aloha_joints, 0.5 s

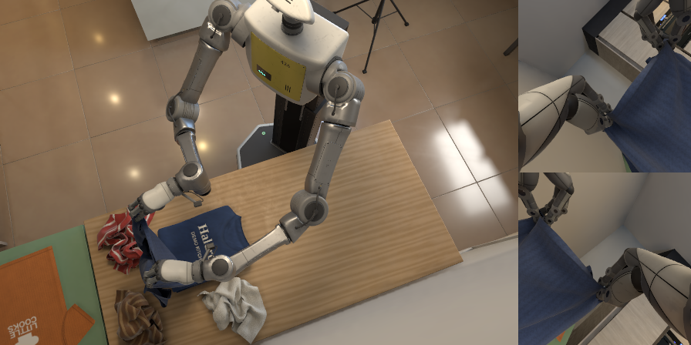R joints 47 10 -45 82 -42 -81 60, 783 -68 1236, 64 -42 -64, 69 -4 72, 0, tips 17 40 135, 27 52 135, 6 53 136, -11 51 131. L joints 56 31 -43 50 -35 25 76, 894 102 1234, 64 -42 -64, -32 62 -72, 0, tips 17 -40 134, 27 -54 136, 6 -56 136, -11 -51 131. Torso joints 932. Base. Camera 757 414 2459, -26 -20 -94, -61 79 0
[0.982, 0.538, -0.750, 0.864, -0.614, 0.433, 1.324, 0.00, 0.017, -0.040, 0.134, 0.027, -0.054, 0.136, 0.006, -0.056, 0.136, -0.011, -0.051, 0.131, 0.819, 0.177, -0.790, 1.436, -0.726, -1.409, 1.045, 0.00, 0.017, 0.040, 0.135, 0.027, 0.052, 0.135, 0.006, 0.053, 0.136, -0.011, 0.051, 0.131, 0.932, 0.000, 0.000, 0.000]

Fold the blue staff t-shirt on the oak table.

[0.930, 0.500, -0.711, 0.838, -0.598, 0.454, 1.234, 0.00, 0.019, -0.062, 0.126, 0.022, -0.040, 0.130, 0.005, -0.047, 0.132, -0.011, -0.051, 0.131, 0.774, 0.165, -0.817, 1.391, -0.775, -1.378, 1.112, 0.00, 0.019, 0.063, 0.126, 0.022, 0.040, 0.130, 0.006, 0.046, 0.132, -0.011, 0.051, 0.131, 0.932, 0.000, 0.000, 0.000]
